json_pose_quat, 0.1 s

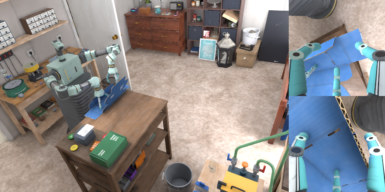R 497 -71 854, 1 0 -100, -52 85 -1, 142, tips 0 -83 147, 70 40 148, -71 40 146. L 464 179 927, 1 -14 -99, -6 99 -15, 92, tips 0 58 147, 45 -26 146, -45 -26 147. Base. Camera 1804 -1106 2053, -49 63 -60, 84 53 -13
{"right": {"position": [0.497, -0.071, 0.854], "rotation": [0.006, -0.272, 0.962, -0.001], "gripper": 0.142, "thumb": [0.000, -0.083, 0.147], "index": [0.070, 0.040, 0.148], "middle": [-0.071, 0.040, 0.146]}, "left": {"position": [0.464, 0.179, 0.927], "rotation": [0.005, -0.029, 0.997, -0.073], "gripper": 0.092, "thumb": [0.000, 0.058, 0.147], "index": [0.045, -0.026, 0.146], "middle": [-0.045, -0.026, 0.147]}, "base": [0.000, 0.000, 0.000]}

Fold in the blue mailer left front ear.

{"right": {"position": [0.498, -0.072, 0.846], "rotation": [0.000, -0.273, 0.962, 0.001], "thumb": [0.000, -0.082, 0.147], "index": [0.069, 0.040, 0.148], "middle": [-0.072, 0.039, 0.146]}, "left": {"position": [0.464, 0.185, 0.888], "rotation": [0.001, -0.029, 0.997, -0.070], "gripper": 0.088, "thumb": [0.000, 0.054, 0.147], "index": [0.042, -0.024, 0.146], "middle": [-0.042, -0.024, 0.147]}}
